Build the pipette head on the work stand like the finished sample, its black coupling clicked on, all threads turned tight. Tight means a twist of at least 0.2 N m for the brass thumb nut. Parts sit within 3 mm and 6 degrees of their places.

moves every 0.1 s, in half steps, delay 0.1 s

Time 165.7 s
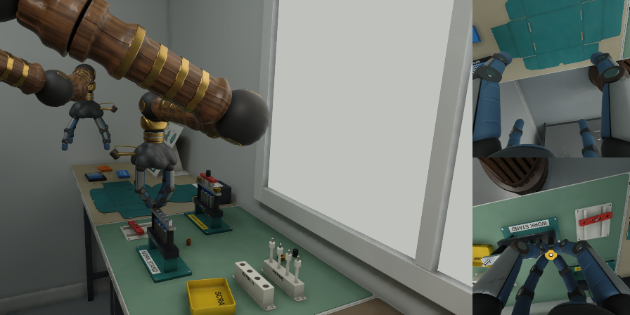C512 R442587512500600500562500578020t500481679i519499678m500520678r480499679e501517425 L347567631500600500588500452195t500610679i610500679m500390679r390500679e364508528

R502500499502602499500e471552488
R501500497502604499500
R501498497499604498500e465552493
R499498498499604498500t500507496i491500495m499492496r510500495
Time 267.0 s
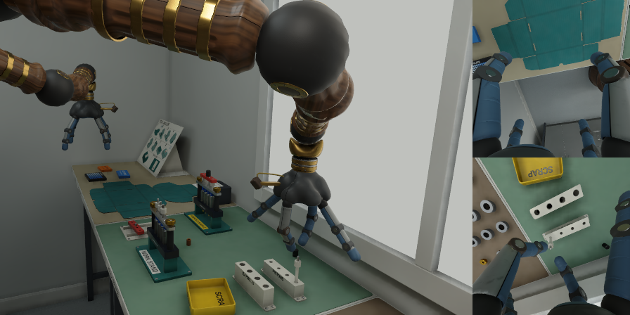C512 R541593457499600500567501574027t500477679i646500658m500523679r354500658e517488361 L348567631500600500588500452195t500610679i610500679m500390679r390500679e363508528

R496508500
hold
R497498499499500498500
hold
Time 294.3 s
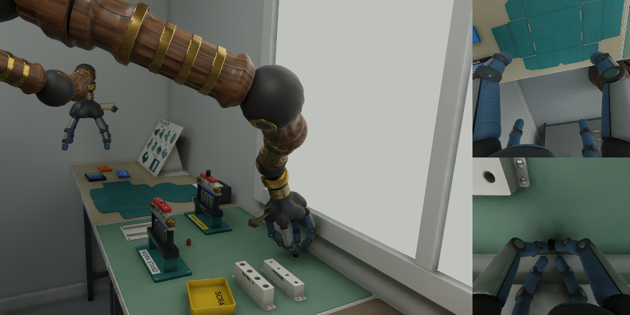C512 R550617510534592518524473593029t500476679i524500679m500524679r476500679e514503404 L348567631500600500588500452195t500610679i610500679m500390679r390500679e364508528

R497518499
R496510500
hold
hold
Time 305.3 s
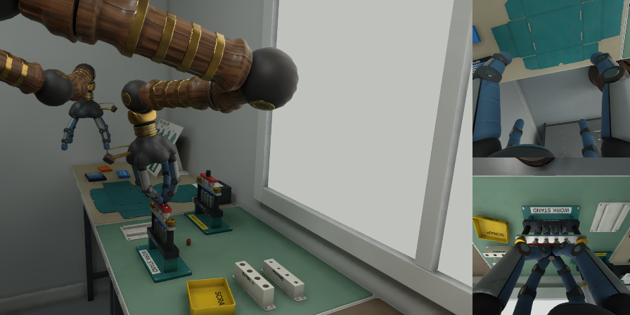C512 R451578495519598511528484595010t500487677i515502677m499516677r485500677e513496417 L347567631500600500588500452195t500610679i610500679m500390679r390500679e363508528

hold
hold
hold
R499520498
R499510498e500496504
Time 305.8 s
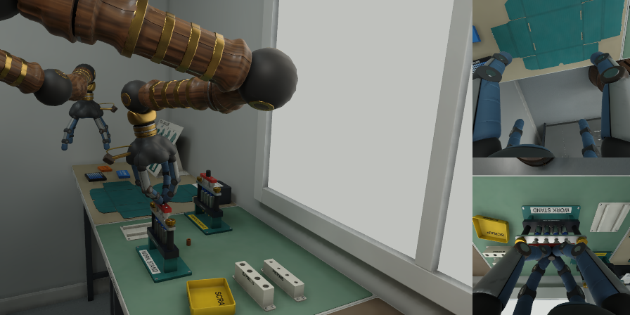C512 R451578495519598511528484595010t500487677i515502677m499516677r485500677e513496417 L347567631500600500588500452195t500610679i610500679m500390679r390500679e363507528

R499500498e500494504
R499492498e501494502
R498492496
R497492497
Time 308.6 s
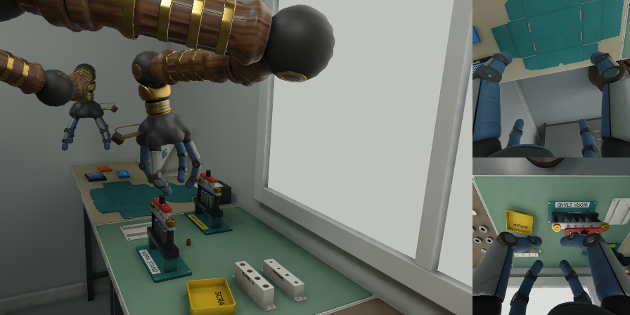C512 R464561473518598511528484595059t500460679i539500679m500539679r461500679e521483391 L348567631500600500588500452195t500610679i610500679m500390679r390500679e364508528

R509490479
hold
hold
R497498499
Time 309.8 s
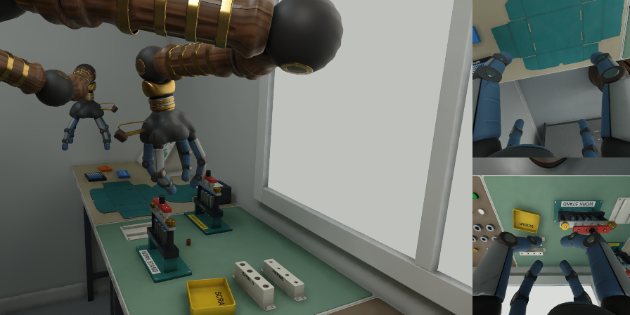C512 R467559469518598510528485595060t500460679i539500679m500540679r460500679e521480383 L348567631500600500588500452195t500610679i610500679m500390679r390500679e364508528

hold
hold
hold
hold
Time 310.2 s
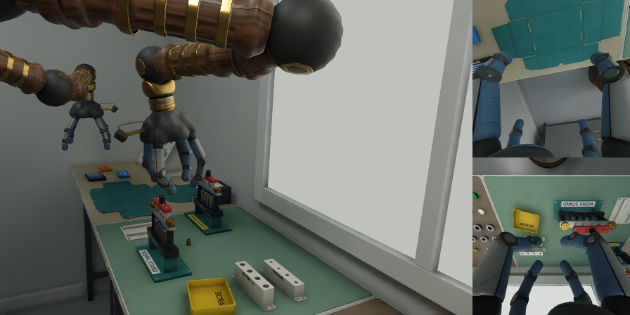C512 R467559469518598510528485595060t500460679i539500679m500540679r460500679e521480383 L348567631500600500588500452195t500610679i610500679m500390679r390500679e364508528

done
